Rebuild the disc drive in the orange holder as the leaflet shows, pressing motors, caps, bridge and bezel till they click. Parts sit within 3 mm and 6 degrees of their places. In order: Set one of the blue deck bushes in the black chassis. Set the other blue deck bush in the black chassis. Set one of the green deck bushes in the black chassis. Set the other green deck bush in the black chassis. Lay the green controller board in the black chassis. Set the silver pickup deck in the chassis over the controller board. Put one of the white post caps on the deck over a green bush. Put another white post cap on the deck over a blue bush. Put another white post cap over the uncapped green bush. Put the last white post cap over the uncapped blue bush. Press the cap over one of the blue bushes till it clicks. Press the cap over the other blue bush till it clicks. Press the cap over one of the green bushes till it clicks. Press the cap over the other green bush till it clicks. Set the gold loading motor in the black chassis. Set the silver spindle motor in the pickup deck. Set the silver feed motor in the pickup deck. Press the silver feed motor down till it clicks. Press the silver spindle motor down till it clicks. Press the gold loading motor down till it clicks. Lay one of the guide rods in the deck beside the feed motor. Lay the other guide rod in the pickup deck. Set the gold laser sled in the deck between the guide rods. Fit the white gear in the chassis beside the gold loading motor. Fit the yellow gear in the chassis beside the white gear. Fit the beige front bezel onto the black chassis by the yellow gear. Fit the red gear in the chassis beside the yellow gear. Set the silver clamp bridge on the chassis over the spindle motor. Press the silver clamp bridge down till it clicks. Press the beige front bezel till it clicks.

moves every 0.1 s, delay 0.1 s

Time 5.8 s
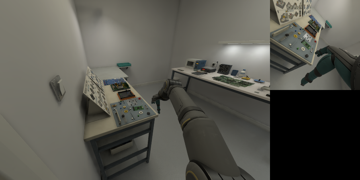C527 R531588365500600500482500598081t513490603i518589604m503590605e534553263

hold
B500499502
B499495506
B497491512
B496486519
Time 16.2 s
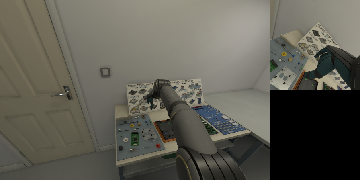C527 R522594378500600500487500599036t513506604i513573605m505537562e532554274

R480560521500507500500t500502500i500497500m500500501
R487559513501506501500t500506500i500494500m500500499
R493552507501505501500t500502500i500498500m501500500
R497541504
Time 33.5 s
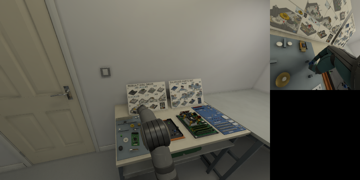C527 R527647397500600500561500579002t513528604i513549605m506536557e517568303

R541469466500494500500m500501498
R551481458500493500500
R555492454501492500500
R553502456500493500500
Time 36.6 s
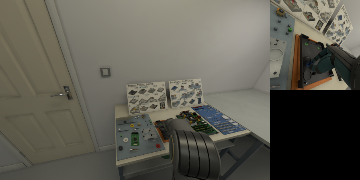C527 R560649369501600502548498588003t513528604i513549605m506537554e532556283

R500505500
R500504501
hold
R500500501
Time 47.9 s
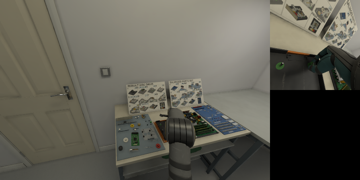C527 R575649394501600501548499588006t513525604i513550606m505537555e538567305

R475476500500508500500t500497500
R456480501500512500500t500499500m500498504
R441487501499516501500m500498504
R434495501499518501500
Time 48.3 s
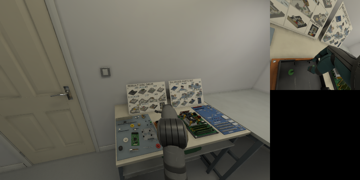C527 R564642395500600501557499582011t513523604i513556606m506536558e530565303

R438498501500517500500m500500502
R448502501500513500500
R460504501500509500500m500501501
R475505500m500501501
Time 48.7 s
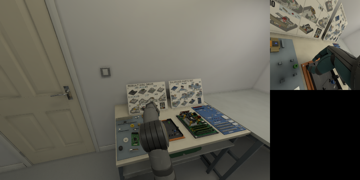C527 R542642395500600500572500569010t513523604i513556606m506535560e515567302

R486504500500503500500
Rm500501501
R499501500m500501501
hold
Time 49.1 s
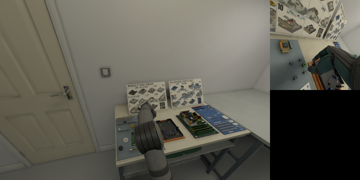C527 R537643395500600500575500566011t513523604i513556606m506537562e511569302

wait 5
R499508502
R497515504
R496520505
R497518504
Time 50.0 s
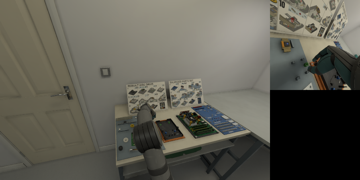C527 R536647396500600500575500566011t513523604i513556606m506537562e510571304

R499515502
R500510501
hold
R500502500
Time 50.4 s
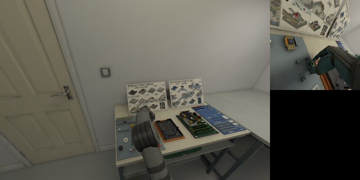C527 R536652397500600500575500566011t513523604i513556606m506537562e509573306

hold
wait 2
Rt500505500i501493500
hold
Rt500505500i501493500
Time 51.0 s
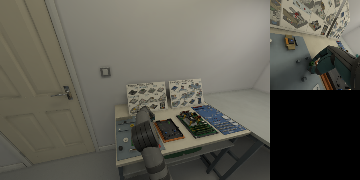C527 R536652397500600500575500566010t513524604i513555606m506537562e509573306

Rt500505500i501493500
Rt500501500i500497499
Rt500502499i500496498m500500499
Ri500496498
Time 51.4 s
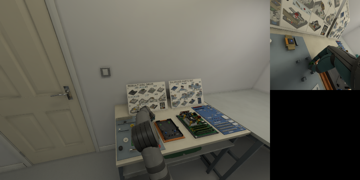C527 R536652397500600500575500566003t513527605i513549607m506537562e509573306

Ri500499498m500500498
hold
hold
hold
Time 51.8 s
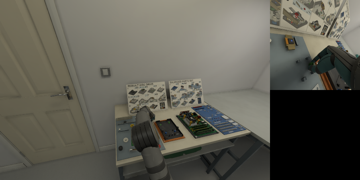C527 R536652397500600500575500566004t512526605i513548605m506537560e509573306

hold
R501497500t501507498i501495498m500500499
R501495500i501494498m500500497
R502492500500498500500t501507498
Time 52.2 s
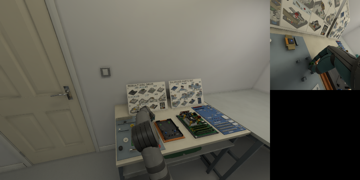C527 R536652397500600500575500566003t513527604i513548605m506537559e509573306

R503488499500497500500i501494498m500500497
R510482497500493500500m500500497
R518477495500488500500
R532480491500482500500
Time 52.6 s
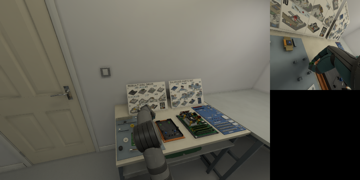C527 R538647396500600500571500571003t513528604i513548605m506537556e513569303

R542487488501479500500
R541496488501481499500
R534502490501486499500
R521505494500492500500
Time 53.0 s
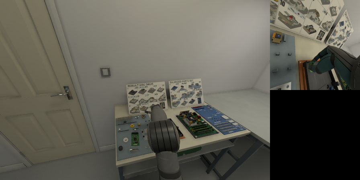C527 R551643392501600501552498585003t513528604i513548605m506537555e525563298

R512505496500496500500
hold
hold
hold
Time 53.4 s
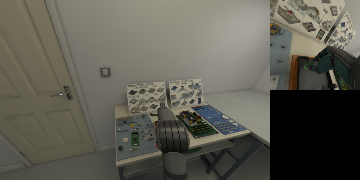C527 R556644390501600502547498588003t513528604i513548605m506537555e527562298

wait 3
R500501500
R500503500
R500505500
R500506501
R501506501
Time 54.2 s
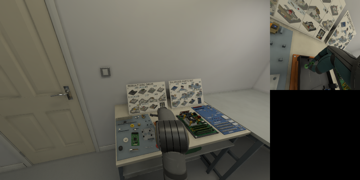C527 R556645390501600502547498588003t513528604i513548605m506537555e527562298

R501506500
R501506500
R500507500
R500507500
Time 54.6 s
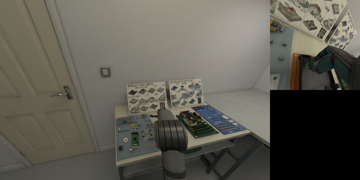C527 R556648390501600502547498588003t513528604i513548605m506537555e527563299

R500507500
R500506500
R500505500
R500504500
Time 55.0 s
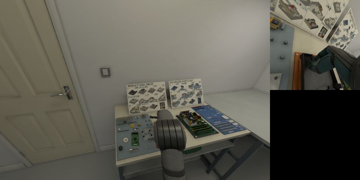C527 R556650390501600502547498588003t513528604i513548605m506537555e527564300

hold
hold
hold
Rt500505499i501496499
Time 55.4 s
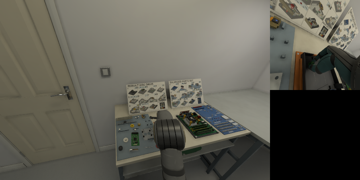C527 R556651390501600502547498588003t513528604i513548605m506537555e526564301

Rt500501500i500499500
R501498500t500499500i500501500
R501497500t500498500i500501500
R500492500t500498500i500502500
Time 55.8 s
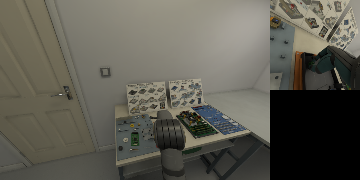C527 R556651390501600502547498588004t513527604i513550605m506537555e527564301

R499487500t500497500i499502500
R496476499500502500500t500494500i499507500m500500502
R490468496499506500500t500489500i499513500
R470470488499515500500t500484500i500517500
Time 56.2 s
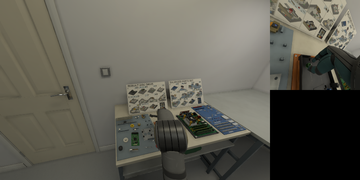C527 R554643390501600501550498587014t513520604i513557605m506537556e526562297

R450479479499525501500t500482500i500518500m500500502
R436489473500534500500i500514500m499500505
R433495471500539500500
R432498471500542500500m500500504
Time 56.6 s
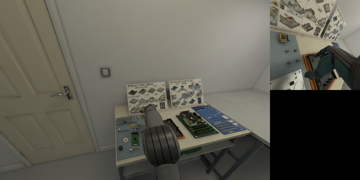C527 R534637381500600501578500562041t512503604i512576606m505537561e513561290

R432499471499542500500
R435502472499538500500m500500501
R441505474499532500500
R454511480499524500500
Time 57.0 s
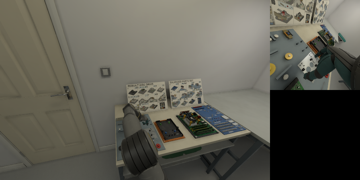C527 R513637372500600501597500523042t513502604i512576606m505537562e503566289

R466516485499516500500
R481515492499509500500
R491511496499505501500
R498506499
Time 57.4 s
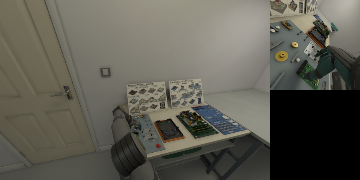C527 R501642367500600500600500503042t513502604i512576606m505537562e495572291

hold
hold
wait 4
R501507503
R501515505
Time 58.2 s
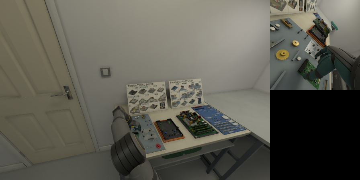C527 R500643367500600500600500503042t513502604i512576606m505537562e494573292

R500519506
R500518505
R500514503
R501511501
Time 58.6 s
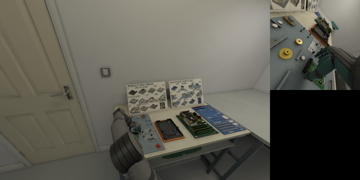C527 R500650369500600500600500503042t513502604i512576606m505537562e493576295

hold
hold
hold
hold
Rt500505500i500496500
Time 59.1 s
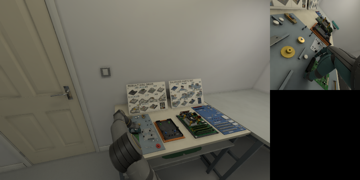C527 R500652369500600500600500503042t513502604i512576606m505537562e492577295

hold
Rt500505500
Rt500504500i500496500
Rt500504500
Rt500504500i500496500
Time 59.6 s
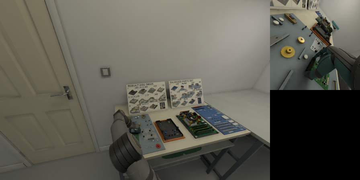C527 R500652369500600500600500503033t513508604i512571606m505537562e492577295

hold
Rt501513499i501486499m500500498
Rt502524496i503476496m500500497
Rt502527495i503473495
Rt502529493i503472493m500500497
hold
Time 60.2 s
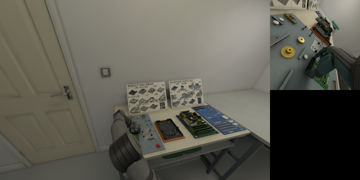C527 R500652369500600500600500503030t513510604i513569606m505537560e492577295

Rm500500497
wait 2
Rt503528493m500500498
R501499501
R501497501
R501493501m500500498
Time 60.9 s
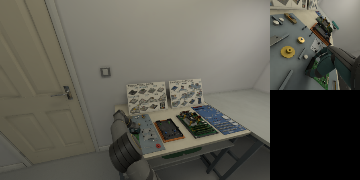C527 R500652369500600500600500503030t513511604i514569606m505537555e492577295

R502489500
R505482502500499500500
R511472504
R524466511499498500500
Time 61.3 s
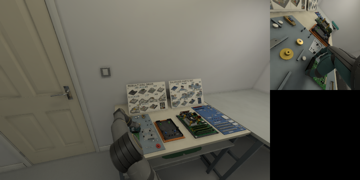C527 R501647370500600500600500503030t513511604i514569606m505537553e494574294

R540465518498497500500
R555473524498496500500
R564485528498495500500
R568495529497495499500
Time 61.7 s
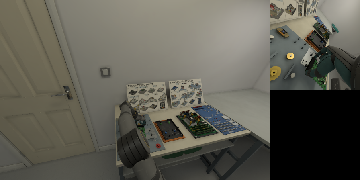C527 R517636376499600498600501507030t513511604i514569606m505537553e502571298

R569499530497495499500
R568500530498495499500
R568500530498495500500
R564505529498495500500
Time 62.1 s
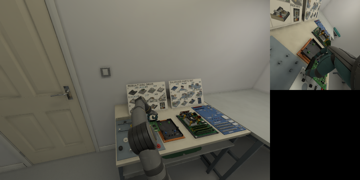C527 R542635387501600494599500513030t513511604i514569606m505537553e510575308

R558513526499496500500
R545522520499497499500
R530527513
R516525507500498499500
